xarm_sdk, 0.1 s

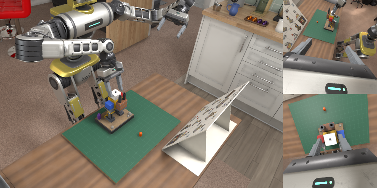R 395 -152 995, 34 -2 -94, -6 -100 0, 54. L 384 271 1142, 3 -80 -59, -100 -4 0, 110. Base. Camera 920 -766 1666, -41 65 -64, 79 60 10
right.set_servo_cartesian([395.2, -152.0, 995.4, 179.9, -19.7, -3.1])
right.set_gripper_position(419)
left.set_servo_cartesian([384.5, 270.9, 1142.0, 180.0, -53.6, -87.9])
left.set_gripper_position(850)
base.move(0.0, 0.0, 0.0)

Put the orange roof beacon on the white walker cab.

right.set_servo_cartesian([404.4, -152.2, 1034.8, 180.1, -20.7, 1.0])
left.set_servo_cartesian([384.4, 270.9, 1141.7, 180.0, -53.6, -87.9])
